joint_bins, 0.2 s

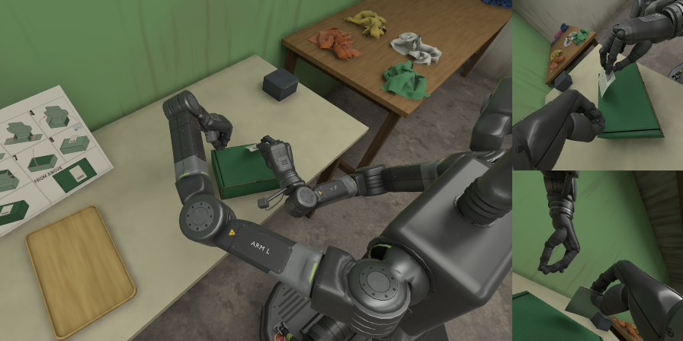R joints 40 2 -74 98 -63 -92 75, 508 35 952, 85 -22 -47, 46 -11 88, 0, tips 15 40 123, 23 50 125, 6 52 125, -10 43 55, -22 42 50. L joints 80 24 -62 54 100 -84 -65, 594 133 937, 1 0 -100, 0 100 0, 0, tips 15 -41 124, 21 -51 125, 4 -50 125, -12 -51 122, -28 -90 109. Torso joints 272. Base. Camera 76 492 1644, 42 -44 -79, -62 -77 10

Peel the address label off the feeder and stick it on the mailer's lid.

124 128 126 119 124 131 137 0 128 128 128 128 128 128 128 128 128 128 128 128 128 128 128 125 122 127 134 124 133 137 0 128 128 128 128 128 128 128 128 128 128 128 128 128 128 128 128 128 128 128
